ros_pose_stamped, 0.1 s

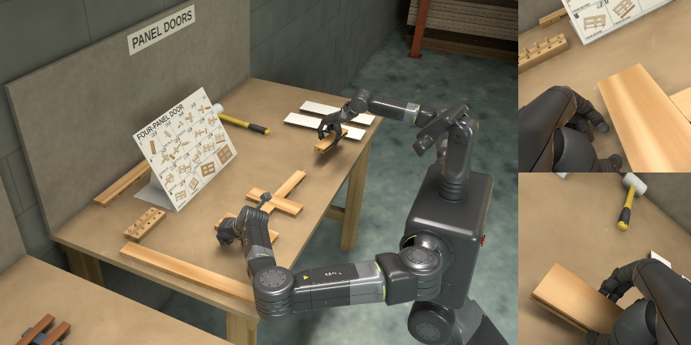R 512 -538 80, -1 0 -100, 99 -15 -1, 37, tips 15 21 124, 23 73 125, 6 73 125, -10 42 56, -22 42 51. L 584 75 16, -2 -31 -95, -100 7 0, 17, tips 15 -24 124, 15 -69 125, 6 -43 75, -10 -40 66, -21 -39 60. Base. Camera -14 1115 1100, 37 -74 -57, -89 -46 1
right_pose: {position: {x: 0.5115, y: -0.5377, z: 0.0804}, orientation: {x: -0.757, y: -0.653, z: 0.002, w: 0.002}}
right_gripper: {position: 0.0371}
right_thumb: {thumb_x: 0.0148, thumb_y: 0.0206, thumb_z: 0.1242}
right_index: {index_x: 0.0231, index_y: 0.0726, index_z: 0.1252}
right_middle: {middle_x: 0.0058, middle_y: 0.0727, middle_z: 0.1252}
right_ring: {ring_x: -0.0100, ring_y: 0.0421, ring_z: 0.0561}
right_little: {little_x: -0.0219, little_y: 0.0417, little_z: 0.0511}
left_pose: {position: {x: 0.5836, y: 0.0753, z: 0.0163}, orientation: {x: 0.672, y: -0.724, z: 0.107, w: 0.115}}
left_gripper: {position: 0.0169}
left_thumb: {thumb_x: 0.0148, thumb_y: -0.0244, thumb_z: 0.1240}
left_index: {index_x: 0.0151, index_y: -0.0694, index_z: 0.1255}
left_middle: {middle_x: 0.0064, middle_y: -0.0434, middle_z: 0.0745}
left_ring: {ring_x: -0.0095, ring_y: -0.0404, ring_z: 0.0664}
left_little: {little_x: -0.0213, little_y: -0.0388, little_z: 0.0596}
base: {forward: 0.0000, left: 0.0000, turn_left: 0.000}

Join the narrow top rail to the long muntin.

right_pose: {position: {x: 0.5135, y: -0.5214, z: 0.0815}, orientation: {x: -0.811, y: -0.586, z: 0.001, w: 0.002}}
right_gripper: {position: 0.0225}
right_thumb: {thumb_x: 0.0181, thumb_y: 0.0522, thumb_z: 0.1139}
right_index: {index_x: 0.0215, index_y: 0.0547, index_z: 0.1204}
right_middle: {middle_x: 0.0054, middle_y: 0.0560, middle_z: 0.1192}
right_ring: {ring_x: -0.0102, ring_y: 0.0423, ring_z: 0.0559}
right_little: {little_x: -0.0216, little_y: 0.0417, little_z: 0.0510}
left_pose: {position: {x: 0.5836, y: 0.0755, z: 0.0163}, orientation: {x: 0.672, y: -0.724, z: 0.107, w: 0.115}}
left_index: {index_x: 0.0145, index_y: -0.0692, index_z: 0.1255}
left_middle: {middle_x: 0.0063, middle_y: -0.0434, middle_z: 0.0746}
left_ring: {ring_x: -0.0095, ring_y: -0.0405, ring_z: 0.0665}
left_little: {little_x: -0.0212, little_y: -0.0390, little_z: 0.0594}
base: {forward: -0.0001, left: 0.0001, turn_left: 0.000}
